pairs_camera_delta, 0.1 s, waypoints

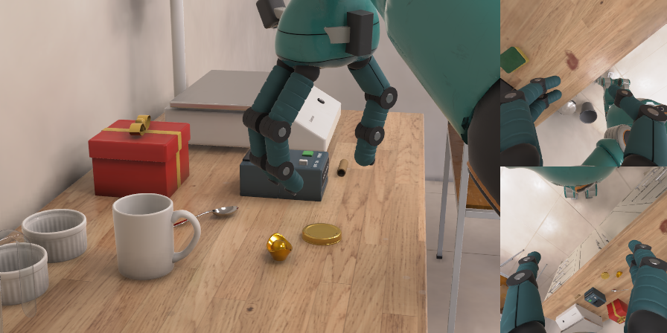R 415 -153 759, 1 95 33, -84 18 -51, 126, tips 0 -75 146, 12 74 147, -12 74 147. L 62 -3 618, 0 91 40, 83 -23 51, 70, tips 0 46 144, 12 -41 143, -12 -41 143. Camera 459, -1 -95 -33

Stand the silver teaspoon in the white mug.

R: position x=+0 y=+0 z=+0 | L: position x=-33 y=+13 z=+14 rotation rx=+1.9 ry=-0.7 rz=+0.1 grip=-5 thumb thumb_x=+0 thumb_y=-6 thumb_z=-1 index index_x=+0 index_y=+2 index_z=-1 middle middle_x=+0 middle_y=+2 middle_z=-1
